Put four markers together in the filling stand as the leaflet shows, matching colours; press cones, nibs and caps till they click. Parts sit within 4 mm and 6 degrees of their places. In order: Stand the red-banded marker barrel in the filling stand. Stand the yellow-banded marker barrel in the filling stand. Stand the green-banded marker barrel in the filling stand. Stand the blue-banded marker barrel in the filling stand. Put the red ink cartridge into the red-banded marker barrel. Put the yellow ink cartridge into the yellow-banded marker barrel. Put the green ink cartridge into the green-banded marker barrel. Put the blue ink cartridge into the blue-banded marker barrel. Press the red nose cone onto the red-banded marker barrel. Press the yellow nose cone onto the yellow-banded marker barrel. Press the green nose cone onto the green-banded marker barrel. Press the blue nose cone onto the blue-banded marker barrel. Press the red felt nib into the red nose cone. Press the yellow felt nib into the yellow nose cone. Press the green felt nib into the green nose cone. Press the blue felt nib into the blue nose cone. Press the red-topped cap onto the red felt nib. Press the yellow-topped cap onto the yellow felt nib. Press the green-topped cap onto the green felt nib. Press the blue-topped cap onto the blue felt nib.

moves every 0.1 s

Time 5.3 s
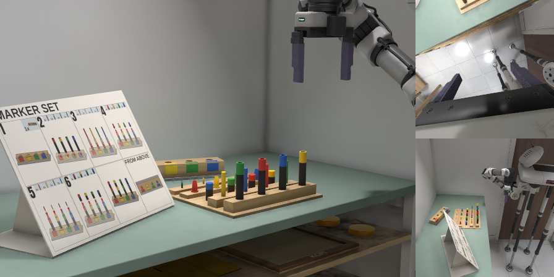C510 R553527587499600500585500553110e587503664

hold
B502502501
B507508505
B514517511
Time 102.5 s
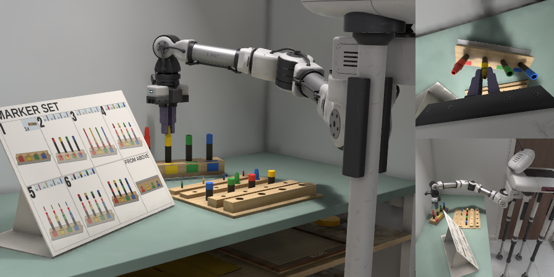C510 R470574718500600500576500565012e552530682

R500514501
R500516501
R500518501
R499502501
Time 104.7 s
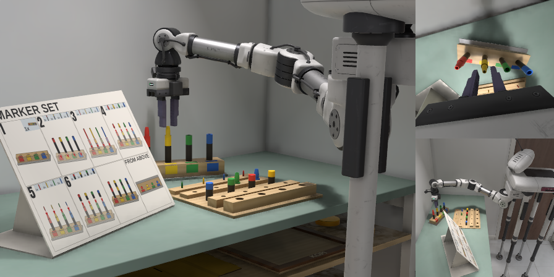C510 R470569718500600500576500565027e552527681

R519488486
R531496477
R539504471
R541509469
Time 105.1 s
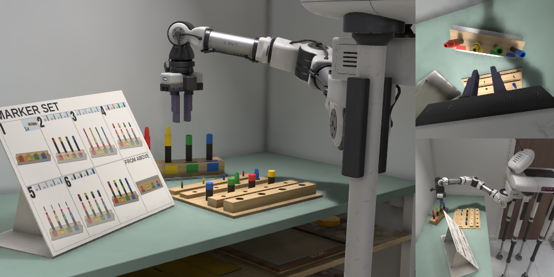C510 R482565709500600501576500565027e567524683

R540514468
R540516468
R540518469
R540521470
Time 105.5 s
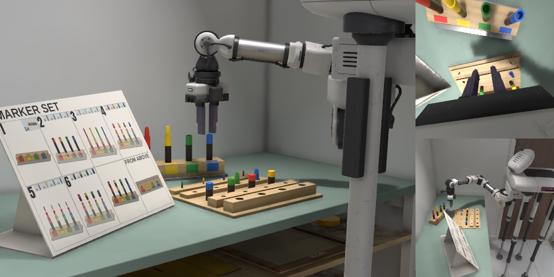C510 R499572696500600501576500565027e588526683

R538524470
R535526472
R528527478
R520527484
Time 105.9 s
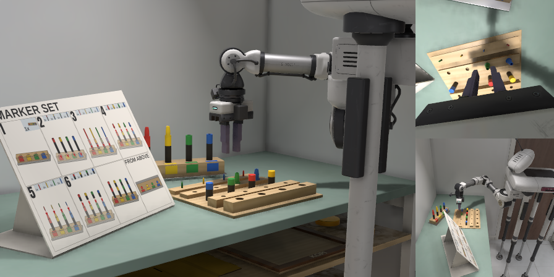C510 R514583685500600500576500565027e604531680

R510523491
R503517497
R500510500
R500505500
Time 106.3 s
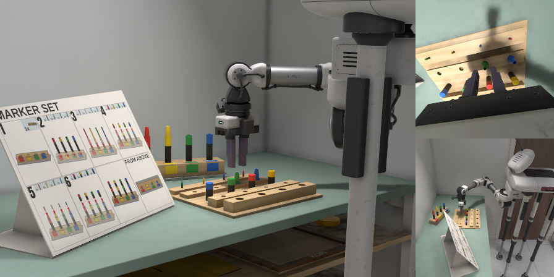C510 R516590682500600500576500565027e607535679

R500502500
hold
hold
hold
hold
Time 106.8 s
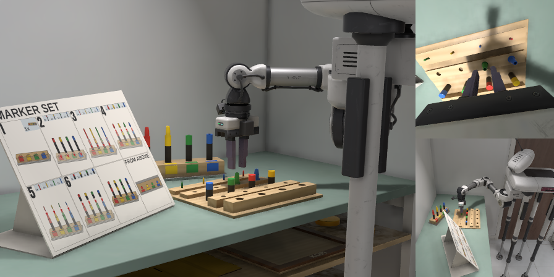C510 R516591682500600499576500565027e607535679

R500509500
R500518500
R500519500
R500514500
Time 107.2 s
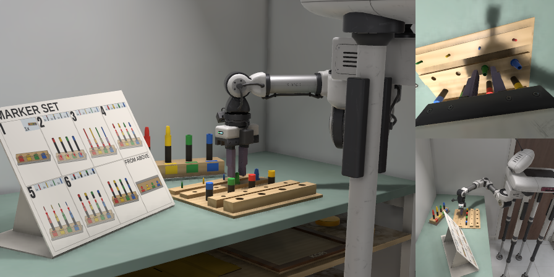C510 R516597682500600499576500565027e607538680

R500509500
R500506500500500500473
R500503500
hold
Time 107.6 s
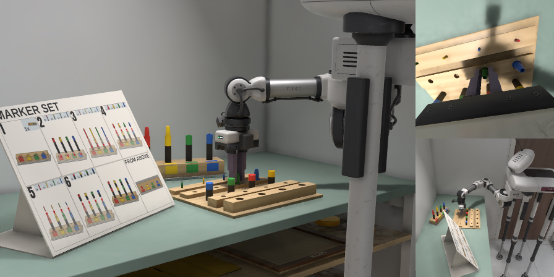C510 R516599682500600499576500565017e607539680

hold
hold
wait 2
R500490500
R499479502
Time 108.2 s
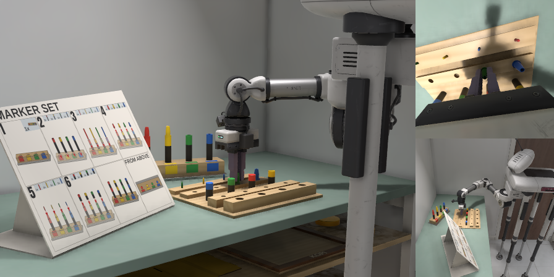C510 R516598682500600499576500565012e607538680

R494470509
R487467517
R479466526
R474466533
